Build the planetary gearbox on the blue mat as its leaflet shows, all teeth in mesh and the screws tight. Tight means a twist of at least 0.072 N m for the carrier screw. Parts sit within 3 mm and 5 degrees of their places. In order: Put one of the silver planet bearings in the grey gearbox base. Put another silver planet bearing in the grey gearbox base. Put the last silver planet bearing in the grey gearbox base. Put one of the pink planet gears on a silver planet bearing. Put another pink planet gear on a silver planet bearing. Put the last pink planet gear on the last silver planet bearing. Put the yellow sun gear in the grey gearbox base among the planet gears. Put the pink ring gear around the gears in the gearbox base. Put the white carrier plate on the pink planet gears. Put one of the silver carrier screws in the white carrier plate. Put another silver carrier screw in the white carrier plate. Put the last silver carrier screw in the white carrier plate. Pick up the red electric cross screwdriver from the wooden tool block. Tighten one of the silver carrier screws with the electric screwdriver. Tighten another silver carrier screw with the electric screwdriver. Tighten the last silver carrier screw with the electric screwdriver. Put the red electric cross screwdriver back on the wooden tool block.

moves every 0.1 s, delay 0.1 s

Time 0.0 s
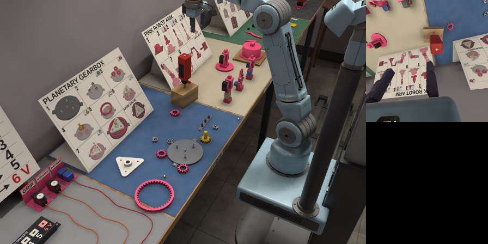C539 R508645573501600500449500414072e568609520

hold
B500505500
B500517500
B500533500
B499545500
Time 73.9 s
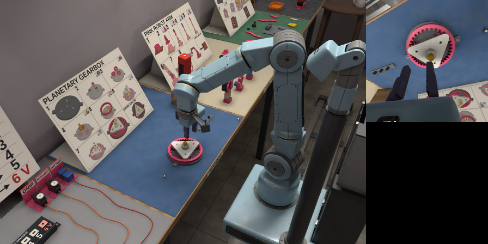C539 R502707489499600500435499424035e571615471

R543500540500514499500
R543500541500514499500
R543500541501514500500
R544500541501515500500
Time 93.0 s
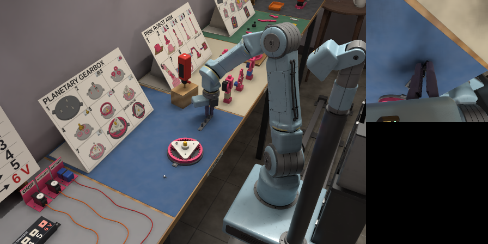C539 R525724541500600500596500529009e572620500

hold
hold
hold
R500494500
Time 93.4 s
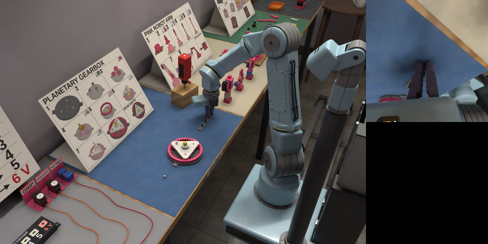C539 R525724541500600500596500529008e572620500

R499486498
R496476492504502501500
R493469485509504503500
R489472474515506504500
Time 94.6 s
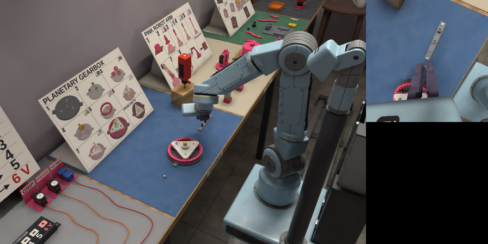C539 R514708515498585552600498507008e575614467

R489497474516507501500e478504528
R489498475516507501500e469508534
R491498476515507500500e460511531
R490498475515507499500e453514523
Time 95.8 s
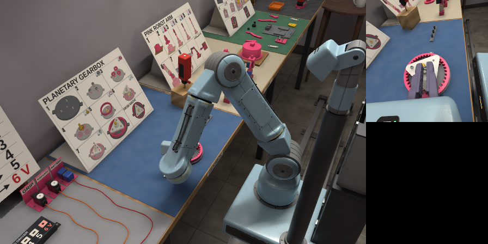C539 R500709481522529593597499477008e525633474

R499507495503501499500
hold
R500501500
R500500500500501500500
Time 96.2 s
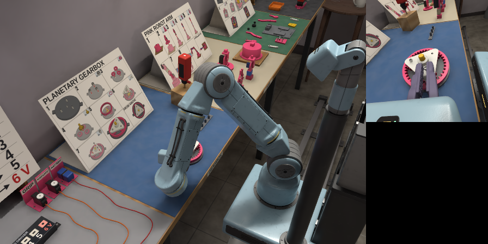C539 R499712478524523594597499475008e519637469

R500500500
hold
hold
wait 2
R500505500
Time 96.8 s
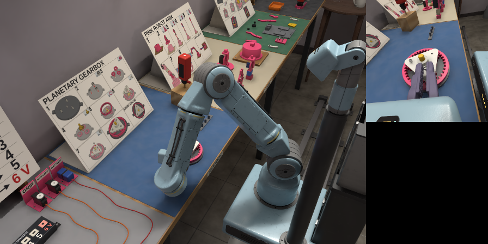C539 R499712478525523594597499474008e519637469

R500509500
R500508500499500501500
R500505500
R500504500500500500500
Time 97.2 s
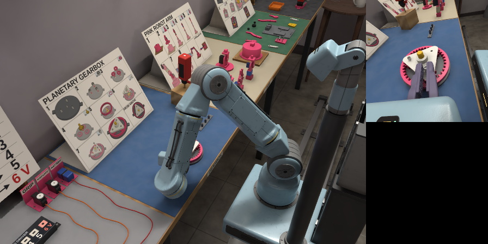C539 R499714478525523594597499474008e517639470

R499504500
Re497504504
hold
hold
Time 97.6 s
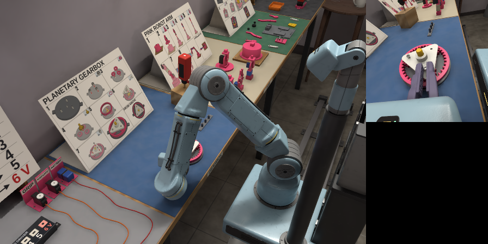C539 R499716478525523594597499474008e516640471

hold
R500501501500500500510
R500501501500500500507
hold
hold
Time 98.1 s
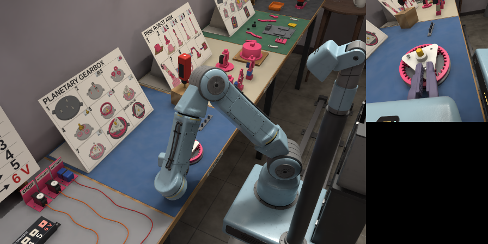C539 R499716478525523594597500474008e516640471

hold
hold
R500498499
R500495496
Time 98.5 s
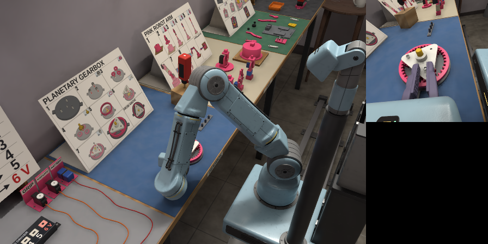C539 R499716478525523594597499474015e515640471

R498490493
R493486491
R484487487499499500500
R474493482498498500500
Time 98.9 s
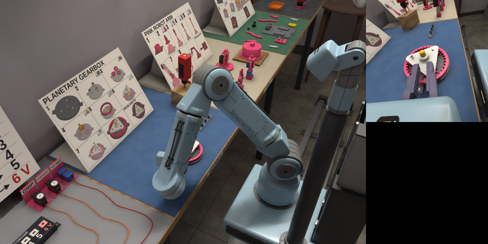C539 R498712475525523594597499474015e518638468

R470499481496495501500
R471503482491491502500e494505499
R476504486485486502500e499499516
R483506491480480502500e508493531
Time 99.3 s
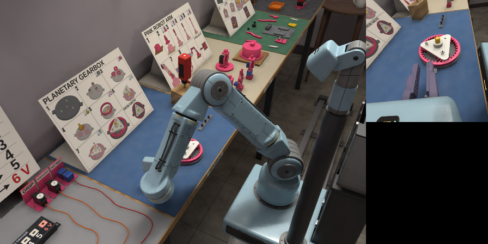C539 R484711466515534593599499485015e517639464

R490506495477477501500e516489540
R494506496475477499500e520489545
R496506496475477496500e522491547
R497506496475476494500e522495549
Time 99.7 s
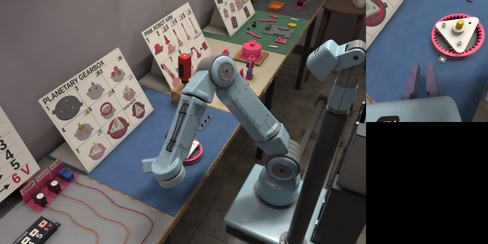C539 R480714464487563576598499518015e522635479

R498505495475475492500e520501552
R499505495476475489500e516509555
R499506495476475486500e510518556
R500505495478475484500e504524552
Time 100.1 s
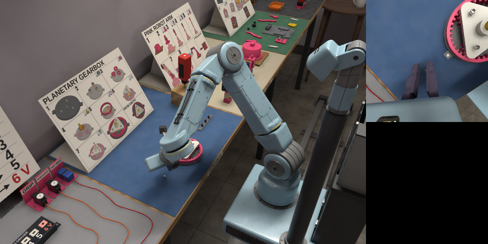C539 R479716462476586546587499549015e530636500

R501504495479475483500e498529546
R502503496482477483500e493530537
R502503497486480484500
R502502498491486489500
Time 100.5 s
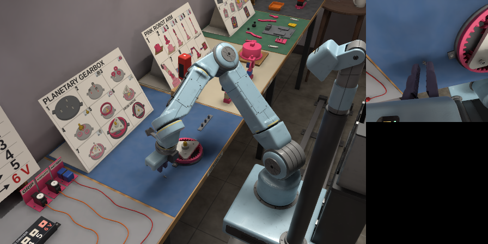C539 R479718459491599507560500580015e530647519

R501501499495492493500
R501500500
R501501500499499498500
hold
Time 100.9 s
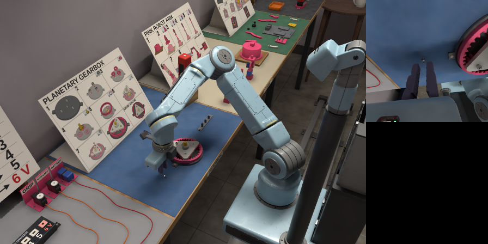C539 R480718459500600500551500586015e527652523

R500500500500500500500
hold
hold
hold
R499504499
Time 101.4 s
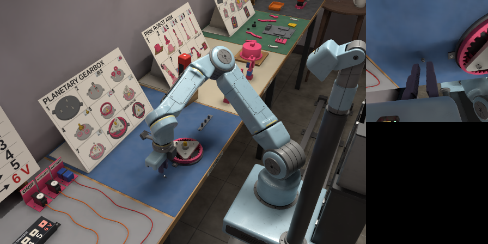C539 R480718459500600500551500586015e527652523

R498509498
R498513498
R499514498
R500512499
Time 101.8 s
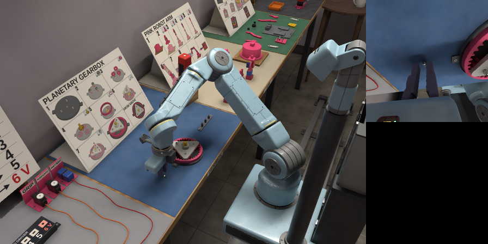C539 R479722458500600500551500586015e525654523

R500509500
R500505500
hold
hold
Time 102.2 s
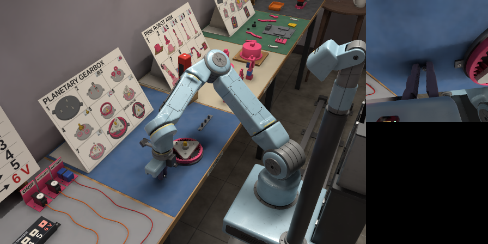C539 R479726458500600500551500586015e524656523

R500499500500500500485
hold
hold
hold
hold
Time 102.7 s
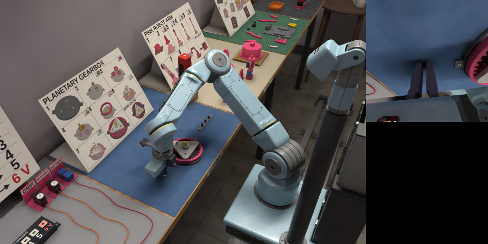C539 R479725458500600500551500586008e524656523

hold
hold
hold
R500493500e502499501
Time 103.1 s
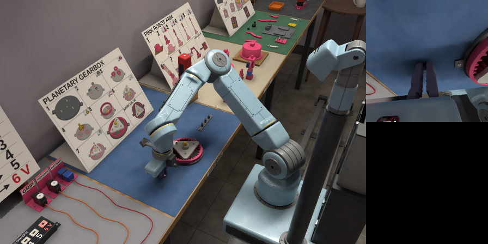C539 R479725458500600500551500586008e524656523

R500487500500502501500e505495500
R501485502502509503500e509490498
R501486504503517504500
R502485506505525506500
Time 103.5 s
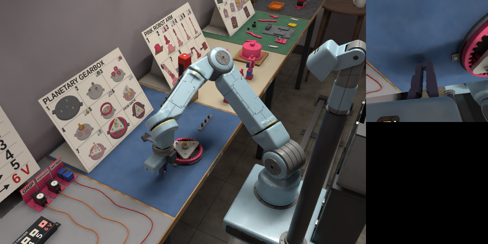C539 R479720458497600502559500581008e526653523

R503484508508532508500
R504484509510536508500e516473479
R505484511511538506500e513475476
R507486512512538504500e510477473
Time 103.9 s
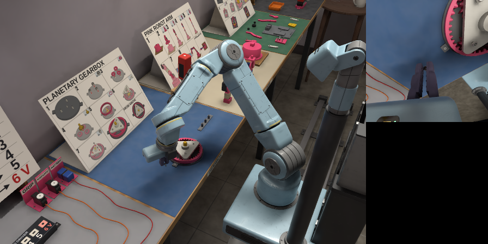C539 R481713462491598517591501542008e533643517

R509488513513538503500e507480472
R510492516513538501500e503485475
R513495517513538499500e499490478
R514498517513538497500e495495482
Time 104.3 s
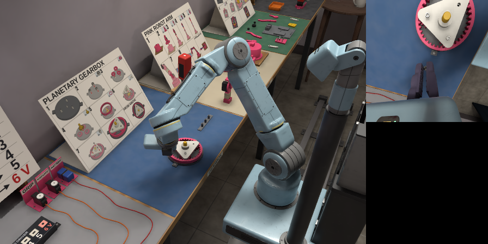C539 R485709469504593538599501486008e536634506

R514499517513538496500e492499486
R515499517512538494500e490502492
R515499516510538492500e490505497
R515499515509539490500e489508502
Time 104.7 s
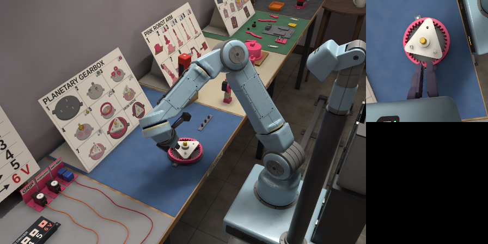C539 R491708475530585544580503439008e534633500

R515499514508539488500e491509507
R515499513506538488500e493510512
R514499512504537487500e497510517
R513498512502538487500e500510521
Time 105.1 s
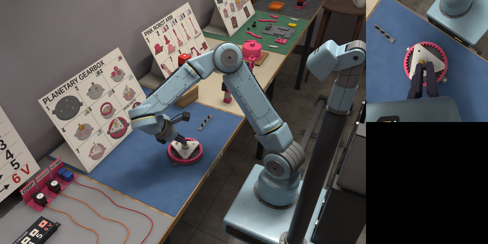C539 R498707482568571521526503403008e530637503

R512498511501538487500e505509524
R511500510499538487500
R510501509497538487500
R508504508495538488500
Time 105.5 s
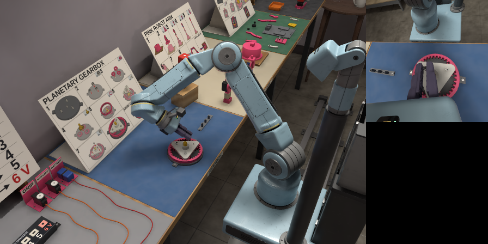C539 R503707486580556477469504405008e533640513

R505507506493538489500
R503510504492536490500
R501510504493531492500
R500508502495521495500
